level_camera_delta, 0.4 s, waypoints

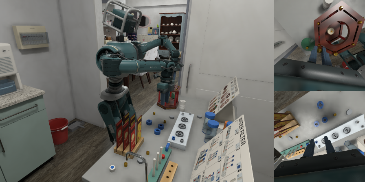R 164 394 831, 0 100 0, 66 0 75, 33. L 306 403 1304, -1 100 0, -94 -1 -33, 16. Base. Camera 1436, 0 37 93, 100 -1 0

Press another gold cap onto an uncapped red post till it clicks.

R500500500 L500515500500500499484 B500500500
